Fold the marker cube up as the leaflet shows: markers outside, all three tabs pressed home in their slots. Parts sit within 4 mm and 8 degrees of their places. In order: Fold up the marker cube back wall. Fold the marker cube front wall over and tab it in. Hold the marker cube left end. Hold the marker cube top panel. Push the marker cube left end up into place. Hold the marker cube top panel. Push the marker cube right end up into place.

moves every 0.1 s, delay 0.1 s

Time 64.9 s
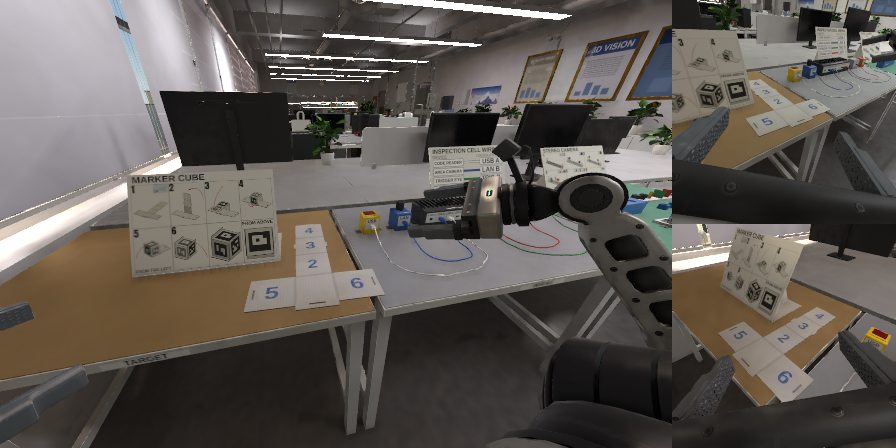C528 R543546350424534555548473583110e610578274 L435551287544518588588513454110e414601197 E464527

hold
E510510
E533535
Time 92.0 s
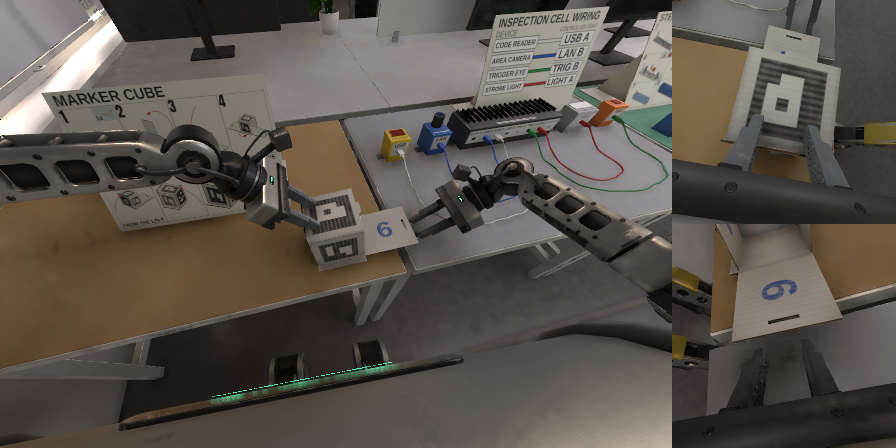C556 R552617326424564486482500598035e616570266 L493590317565575512517500401043e395534278 E491555

R488497498
R493495499 L500505500499499502500
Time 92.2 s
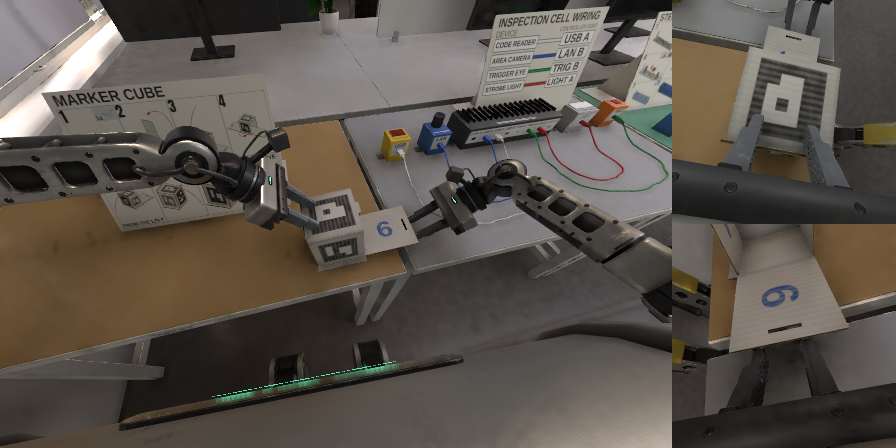C556 R548617325425564486482500598035e616571266 L493590317566574512517500401043e395534278 E491555

R494492499 L503505501499499505500
R493490499 L506506501498500509500
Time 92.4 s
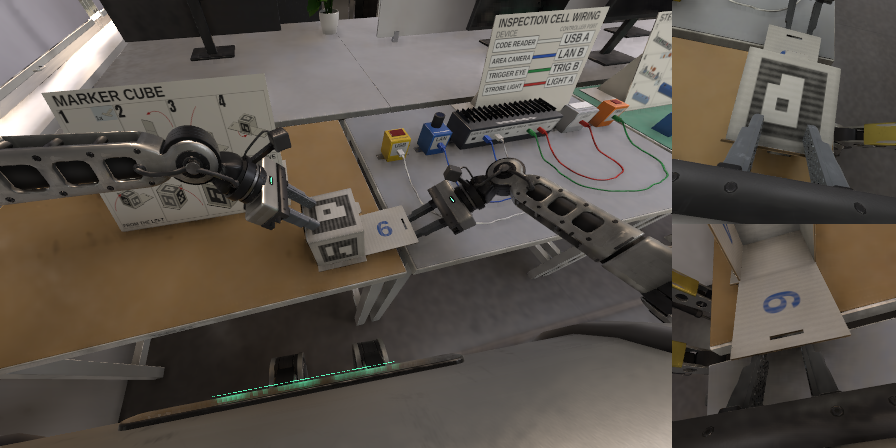C556 R547615325425564486482500598035e616570266 L494590317564576512518500402043e396533279 E491555

R490486499 L507506501498500510500
R487482498 L506506501498500508500
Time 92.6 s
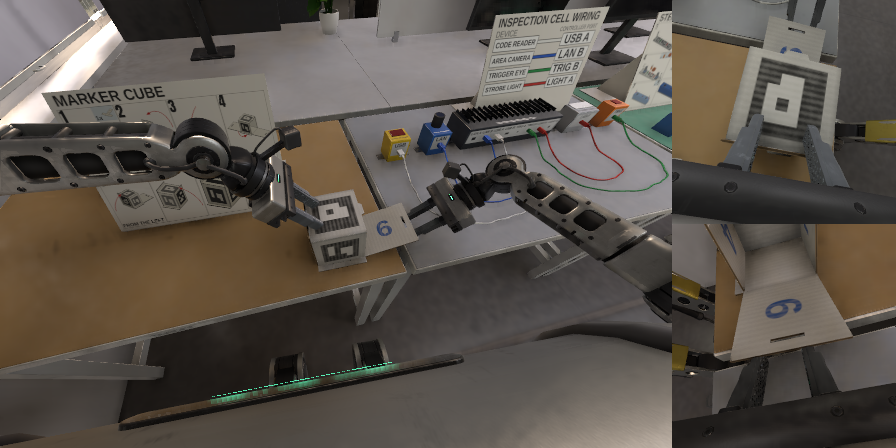C556 R546613325425564486482500598035e616570266 L496590317559580511518500402043e398532281 E491555

R482477497500500499500 L504506501498500505500
R478475496501500498500 L502505500499500503500
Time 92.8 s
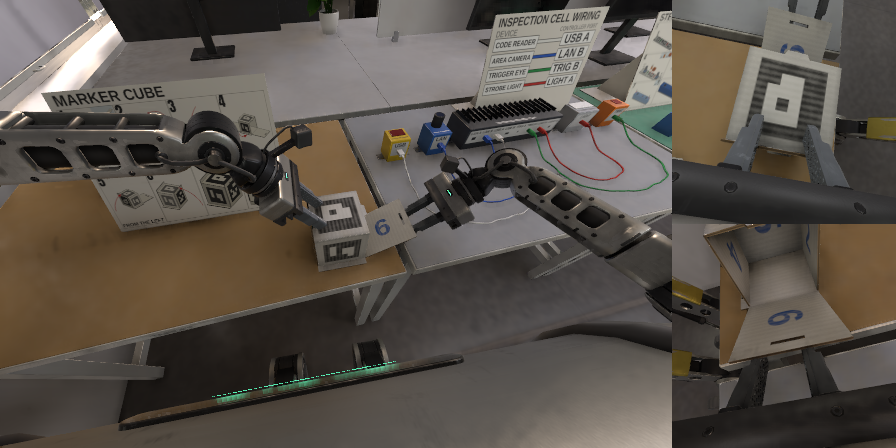C556 R541607324425565486482500598035e616569268 L497591317555583510518500402043e402530284 E491555

R476477496501500496500
R476480495501500495500
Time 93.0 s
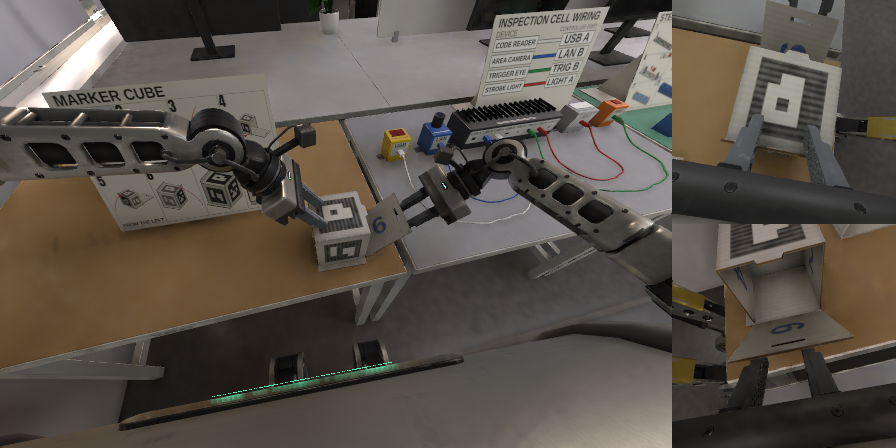C556 R537603323426566487482500598035e616568269 L497591317554583510518500402043e402530284 E491555

R476484495501500495500
R477489496500500496500
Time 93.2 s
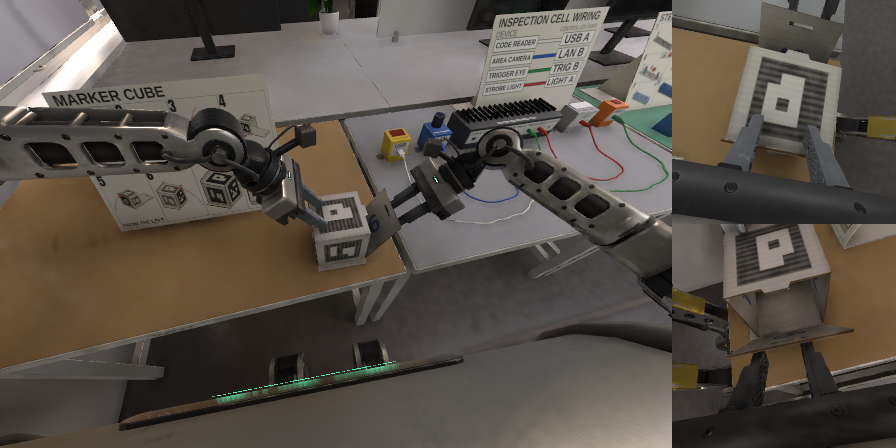C556 R531598322430571488482500598035e614568273 L497591317554583510518500402043e402530285 E491555

R479493497500499497500
R484496497501499497500
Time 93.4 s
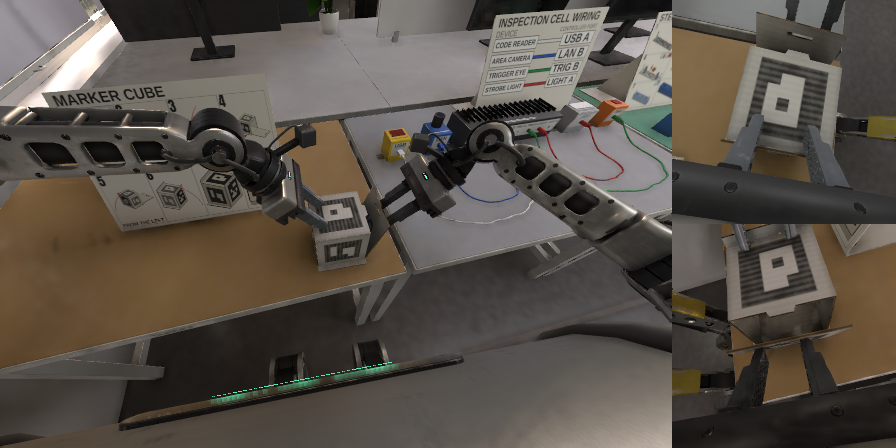C556 R527597321432572488482500598035e613569275 L497591317554583510518500402043e402530285 E491555

R488498498
R491500499500500499500
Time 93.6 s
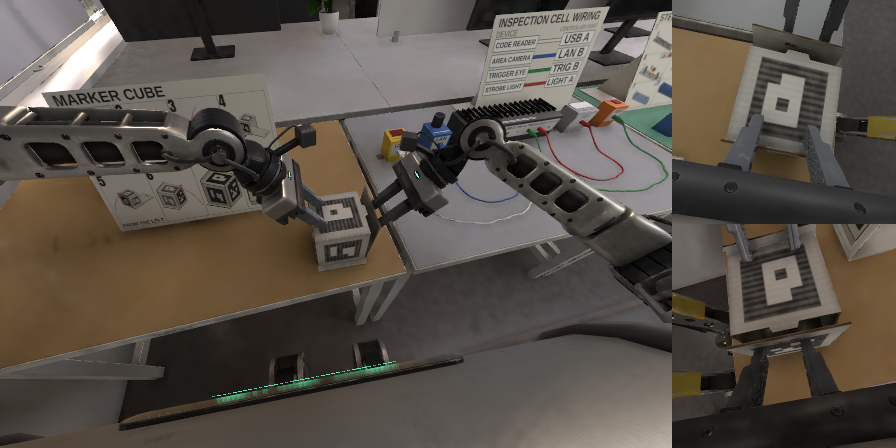C556 R524596320433574488482500598035e611569277 L497591317554583510518500402043e402530285 E491555

R493500499500500499500
R495500499
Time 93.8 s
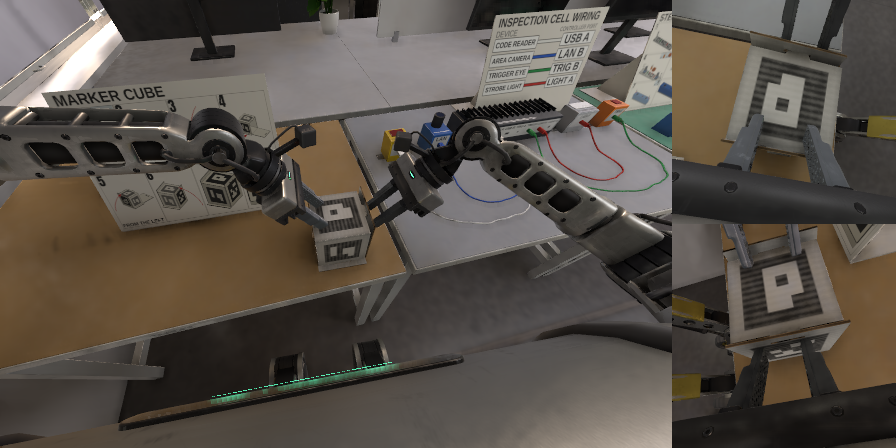C556 R522596320434574488482500598035e609570278 L497591317554583510518500402043e402530285 E491555

R496500500
R497500500500500500500
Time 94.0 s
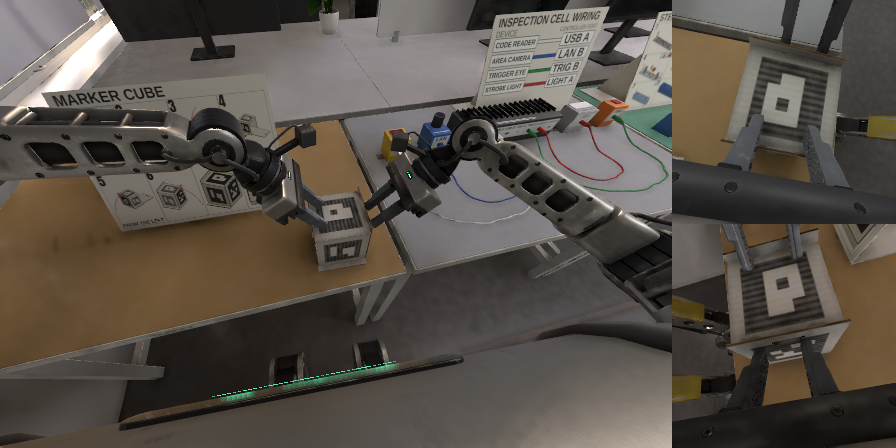C556 R521596320434574488482500598035e609570279 L497591317554583510518500402043e402530285 E491555

hold
hold
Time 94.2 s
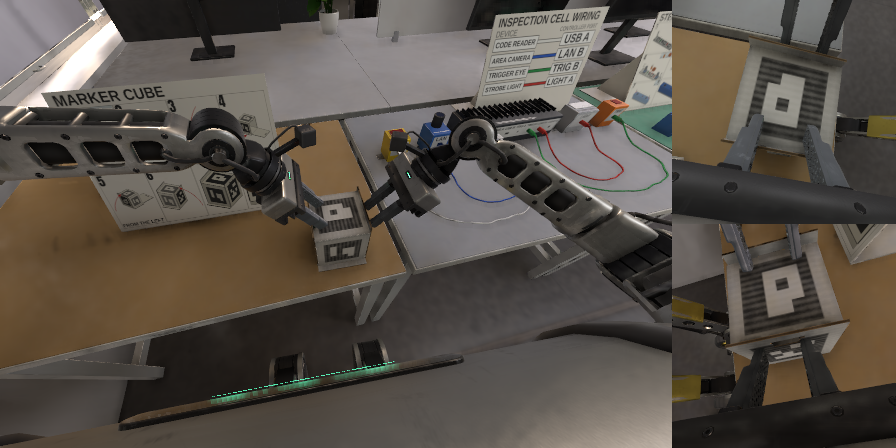C556 R521596320435575488482500598035e609570279 L497591317554583510518500402043e402530284 E491555

hold
R505501501 L500500499e501497501
R512500502500500500506e506498494 L500494499499500500505e501493500
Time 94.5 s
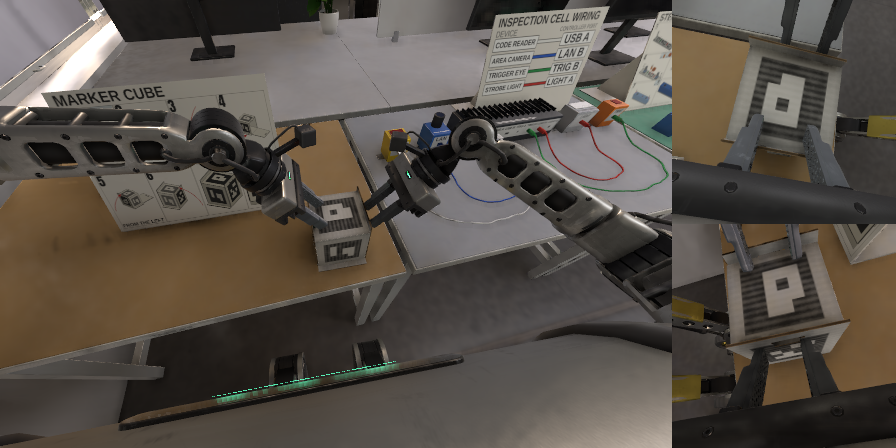C556 R521596320434575488482500598035e609570278 L497591317554583510518500402043e402529284 E491555

R516498503500502499500 L499488499500499500500
R516495502500503498511 L495484498500497500509
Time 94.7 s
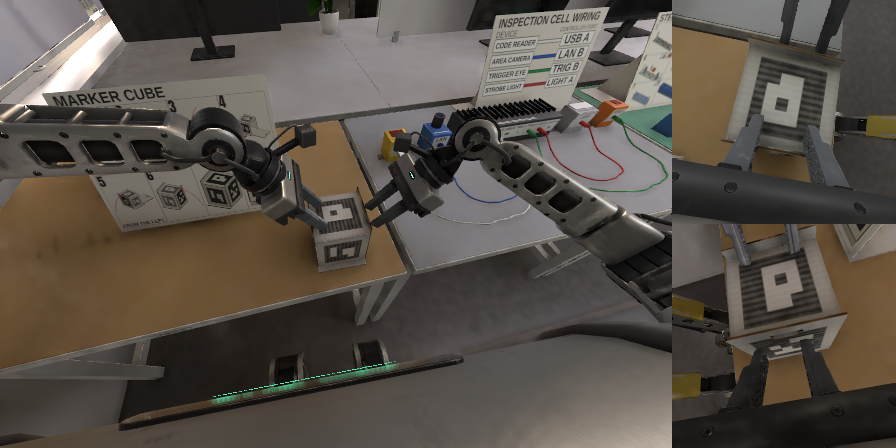C556 R524596320435575488482500598041e611569277 L497589317554584510518500402048e402527284 E491555

R518488501500505496500 L487480495500494500500
R521483500500507495513 L480478492500492500510
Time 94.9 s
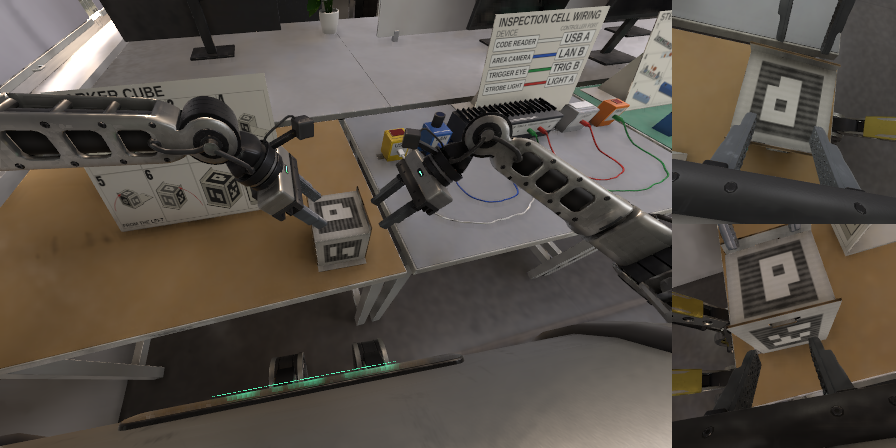C556 R527595321435575490484500599052e612568276 L496586317554584511520500402057e401526283 E491555

R521477496500509495500 L473479489500491500500
R518472492500510495510 L468483488500491500509
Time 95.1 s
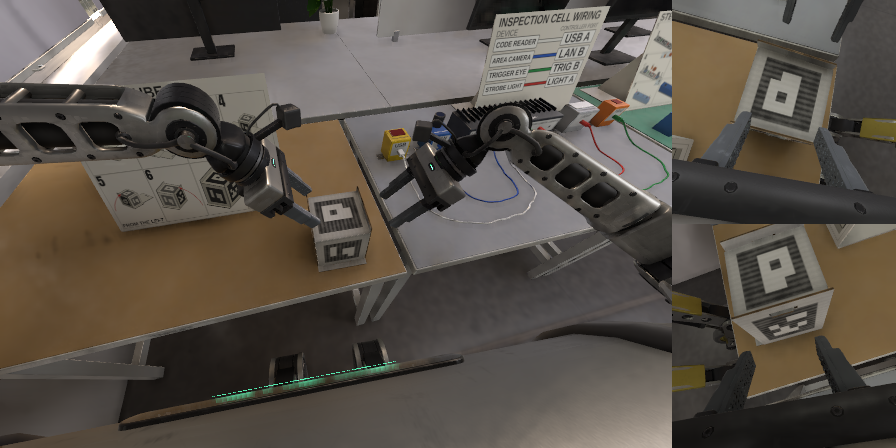C556 R531591321438578493490501599065e615564275 L492581315553584514526500403067e397523279 E491555

R514472490500509495500 L467489488500491500500
R510475490500508495505 L469493489500492500504
